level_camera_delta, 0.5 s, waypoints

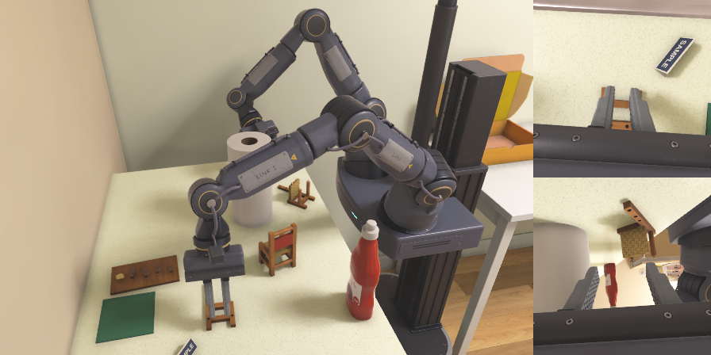R 7 590 1036, 43 55 -71, 87 -3 50, 56. L -103 638 538, 6 93 -37, -99 0 -15, 18. Base. Camera 686, -1 53 85, 100 2 0

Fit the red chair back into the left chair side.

R454518554504569504500 L500500500 B500500500
